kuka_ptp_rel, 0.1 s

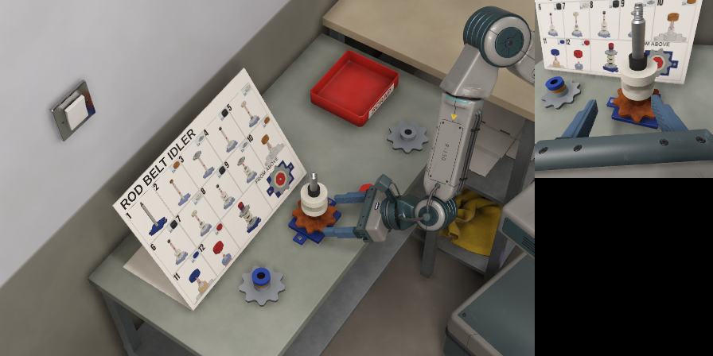R joints -36 46 43 121 -133 68 -39, 371 510 81, 77 47 -43, 52 -85 0, 76. Torso joints 454. Camera -399 1219 1621, 49 -35 -80, -64 -76 -6

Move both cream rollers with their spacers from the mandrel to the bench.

PTP_REL {A1 1.55, A2 -0.01, A3 -0.13, A4 -0.61, A5 -1.83, A6 -2.19, A7 -0.84}
